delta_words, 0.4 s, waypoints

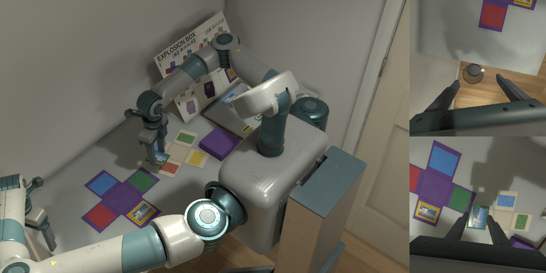R -176 1350 1172, 1 100 1, 41 -1 91, 57. L -519 1312 799, 0 100 0, 94 0 -34, 110. Base. Camera 1431, 0 73 68, 100 0 0

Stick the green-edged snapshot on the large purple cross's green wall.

R left 60 down 32 near 53 cw 15 tipleft 1 close 10 B500500500
